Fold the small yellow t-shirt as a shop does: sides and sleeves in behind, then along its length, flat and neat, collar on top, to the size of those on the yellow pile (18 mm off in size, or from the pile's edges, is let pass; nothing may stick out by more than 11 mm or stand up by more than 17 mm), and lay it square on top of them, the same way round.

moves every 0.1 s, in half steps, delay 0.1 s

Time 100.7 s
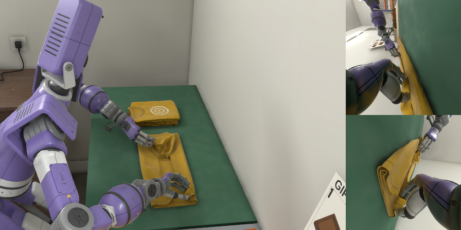C530 R519742521586550512485503599033t515523624i521571625m504571625r488572622e439698435 L483741601584553511479512597033t514477624i521429625m504429625r488429622e382702665

R492486498498500508500 L496478498500502513500
R492484498499500511500t500498500i500501500r500501500 L496476500501502516500t501502500i500498500m500498500r500498500
R492482498498500513500 L497474501500502518500
R493480501498500513500i500502500m500501500r500501500 L500474500502502519500
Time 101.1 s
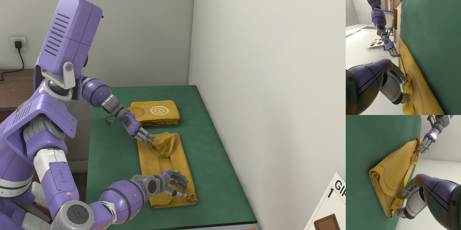C530 R517739520582556511485503599035t514522624i521572625m504572625r488573622e439695434 L482737601578561511479509597037t515479624i521427625m504427625r488427622e387695669

R496480500497500514500i500501500r500501500 L504476502501502521500
R498478499498500517500 L508476502499504524500
R502478501498500521500 L513478502498504526500
R506476501497500528500 L517478502499504529500
